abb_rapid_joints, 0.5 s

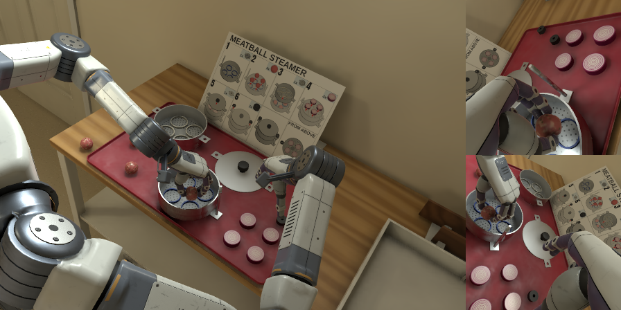R joints 58 50 -49 93 91 -74 -36, 570 -219 209, 0 0 -100, 37 93 0, 96, tips 15 -12 123, 23 106 124, 6 106 125, -10 40 66, -21 39 60. L joints 69 24 -96 108 33 -67 69, 490 -32 84, 0 0 -100, -89 45 0, 27, tips 15 -26 125, 23 -67 126, 6 -68 125, -10 -41 65, -21 -39 59. Torso joints 799. Base. Camera 26 -568 952, 53 47 -71, 75 -65 12
T_ROB_R: MoveAbsJ [57.6,49.7,-49.0,92.6,91.0,-74.4,-35.6], vmax, fine, tool0;
T_ROB_R: g_MoveTo 96.0;
T_ROB_R: Set_thumb [15.1,-12.3,123.0];
T_ROB_R: Set_index [23.2,105.5,124.3];
T_ROB_R: Set_middle [6.1,106.3,125.3];
T_ROB_R: Set_ring [-10.0,40.0,66.4];
T_ROB_R: Set_little [-21.3,38.7,59.9];
T_ROB_L: MoveAbsJ [69.3,23.8,-95.5,108.3,33.1,-66.8,69.2], vmax, fine, tool0;
T_ROB_L: g_MoveTo 27.1;
T_ROB_L: Set_thumb [15.1,-25.6,124.9];
T_ROB_L: Set_index [23.4,-67.4,125.7];
T_ROB_L: Set_middle [6.0,-68.0,125.3];
T_ROB_L: Set_ring [-9.6,-40.6,65.1];
T_ROB_L: Set_little [-21.4,-39.3,58.8];
Set_torso [798.8];
Set_base [0.0,0.0,0.0];

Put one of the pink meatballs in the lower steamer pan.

T_ROB_R: Set_thumb [14.9,-12.0,123.1];
T_ROB_R: Set_index [22.6,105.6,124.2];
T_ROB_R: Set_middle [6.2,106.3,125.3];
T_ROB_R: Set_ring [-10.0,40.0,66.3];
T_ROB_R: Set_little [-21.9,38.6,60.7];
T_ROB_L: MoveAbsJ [65.8,23.2,-96.8,105.2,29.2,-64.0,69.5], vmax, fine, tool0;
T_ROB_L: g_MoveTo 12.0;
T_ROB_L: Set_thumb [15.4,-28.3,124.4];
T_ROB_L: Set_index [23.2,-65.5,125.4];
T_ROB_L: Set_middle [6.0,-66.0,124.4];
T_ROB_L: Set_ring [-9.7,-40.7,65.3];
T_ROB_L: Set_little [-21.2,-39.3,59.1];
Set_base [0.0,0.1,0.0];
